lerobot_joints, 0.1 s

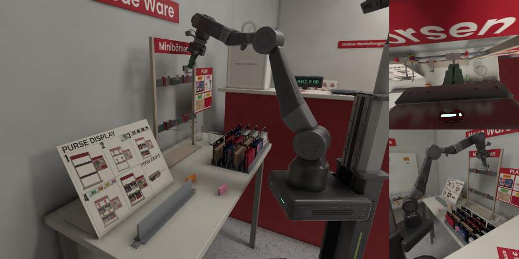R joints 40 36 29 4 90 -8, 536 -457 507, 37 -21 -91, -50 -86 0, 3. Torso joints 524. Base. Camera 534 813 524, -2 -96 -29, -100 2 1
{"j1.pos": 39.5, "j2.pos": 36.0, "j3.pos": 29.2, "j4.pos": 4.0, "j5.pos": 89.9, "j6.pos": -8.4, "grip.pos": 2, "t1.pos": 523.6, "forward.pos": 0.0, "left.pos": 0.0, "turn_left.pos": 0.0}

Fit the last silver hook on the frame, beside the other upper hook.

{"j1.pos": 41.1, "j2.pos": 38.8, "j3.pos": 24.5, "j4.pos": 4.6, "j5.pos": 91.6, "j6.pos": -9.7, "grip.pos": 0, "t1.pos": 523.6, "forward.pos": 0.0, "left.pos": 0.0, "turn_left.pos": 0.0}
